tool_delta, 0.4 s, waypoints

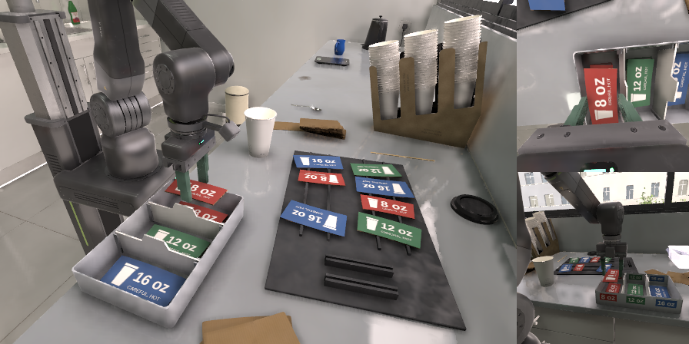R -115 359 486, 1 100 0, -35 1 -94, 56. Base. Camera 448, 2 55 83, 100 -4 0

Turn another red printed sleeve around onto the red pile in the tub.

R500501504500500499498 B500500500
